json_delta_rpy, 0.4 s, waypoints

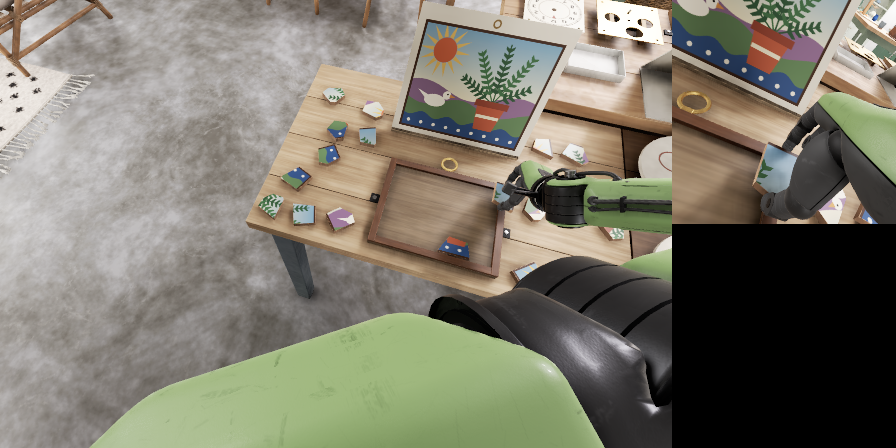R 357 -493 54, 14 5 -99, 74 -67 7, 33, tips 15 15 124, 15 80 126, 7 45 63, -10 43 56. Base. Head -17 64. Camera 109 -19 683, 42 -13 -90, -30 -95 0

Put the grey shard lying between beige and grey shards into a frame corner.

{"arm": {"position": {"x": 0.1, "y": 0.1, "z": 0.2}, "grip": 0.19, "thumb": {"thumb_x": 1.0, "thumb_y": 11.9, "thumb_z": -1.4}, "index": {"index_x": 0.5, "index_y": -12.4, "index_z": -1.2}, "middle": {"middle_x": 0.0, "middle_y": 0.1, "middle_z": 0.0}, "ring": {"ring_x": 0.0, "ring_y": -0.1, "ring_z": 0.0}}, "base": {"forward": 0.0, "left": 0.0, "turn_left": 1.4}, "head": {"pan": -0.1, "tilt": 0.0}}
